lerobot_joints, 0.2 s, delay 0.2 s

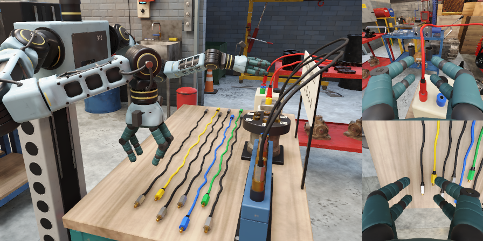R joints 52 62 -45 113 78 -105 42, 438 -293 102, 0 0 -100, 100 0 0, 40, tips 19 -29 131, 19 28 131, -19 28 131, -19 -28 131. L joints 27 48 -20 102 -4 -47 143, 671 393 210, 95 26 -15, 26 -97 -4, 28, tips 19 22 131, 19 -22 131, -19 -22 131, -19 22 131. Torso joints 636. Base. Camera 703 -868 417, -28 90 -34, 95 30 0
{"right_j1.pos": 51.8, "right_j2.pos": 62.5, "right_j3.pos": -45.4, "right_j4.pos": 112.6, "right_j5.pos": 77.9, "right_j6.pos": -104.7, "right_j7.pos": 42.0, "right_grip.pos": 36, "right_thumb_x.pos": 18.5, "right_thumb_y.pos": -28.5, "right_thumb_z.pos": 130.8, "right_index_x.pos": 18.6, "right_index_y.pos": 28.1, "right_index_z.pos": 130.6, "right_middle_x.pos": -18.6, "right_middle_y.pos": 28.2, "right_middle_z.pos": 131.1, "right_ring_x.pos": -18.6, "right_ring_y.pos": -28.0, "right_ring_z.pos": 130.7, "left_j1.pos": 26.5, "left_j2.pos": 47.8, "left_j3.pos": -20.2, "left_j4.pos": 102.1, "left_j5.pos": -3.7, "left_j6.pos": -46.7, "left_j7.pos": 142.7, "left_grip.pos": 25, "left_thumb_x.pos": 18.5, "left_thumb_y.pos": 22.2, "left_thumb_z.pos": 131.1, "left_index_x.pos": 18.6, "left_index_y.pos": -21.9, "left_index_z.pos": 130.8, "left_middle_x.pos": -18.6, "left_middle_y.pos": -21.8, "left_middle_z.pos": 130.7, "left_ring_x.pos": -18.6, "left_ring_y.pos": 21.8, "left_ring_z.pos": 130.8, "t1.pos": 635.6, "forward.pos": 0.0, "left.pos": 0.0, "turn_left.pos": 0.0}

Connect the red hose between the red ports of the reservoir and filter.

{"right_j1.pos": 51.8, "right_j2.pos": 62.5, "right_j3.pos": -45.4, "right_j4.pos": 112.6, "right_j5.pos": 77.9, "right_j6.pos": -104.7, "right_j7.pos": 42.0, "right_grip.pos": 36, "right_thumb_x.pos": 18.5, "right_thumb_y.pos": -28.6, "right_thumb_z.pos": 130.8, "right_index_x.pos": 18.6, "right_index_y.pos": 28.2, "right_index_z.pos": 130.5, "right_middle_x.pos": -18.6, "right_middle_y.pos": 28.1, "right_middle_z.pos": 131.0, "right_ring_x.pos": -18.6, "right_ring_y.pos": -28.0, "right_ring_z.pos": 130.6, "left_j1.pos": 26.8, "left_j2.pos": 46.4, "left_j3.pos": -20.1, "left_j4.pos": 100.5, "left_j5.pos": -5.5, "left_j6.pos": -45.5, "left_j7.pos": 143.6, "left_grip.pos": 17, "left_thumb_x.pos": 18.5, "left_thumb_y.pos": 17.2, "left_thumb_z.pos": 131.1, "left_index_x.pos": 18.6, "left_index_y.pos": -17.9, "left_index_z.pos": 130.8, "left_middle_x.pos": -18.6, "left_middle_y.pos": -17.8, "left_middle_z.pos": 130.7, "left_ring_x.pos": -18.6, "left_ring_y.pos": 17.8, "left_ring_z.pos": 130.8, "t1.pos": 635.6, "forward.pos": 0.0, "left.pos": 0.1, "turn_left.pos": 0.0}
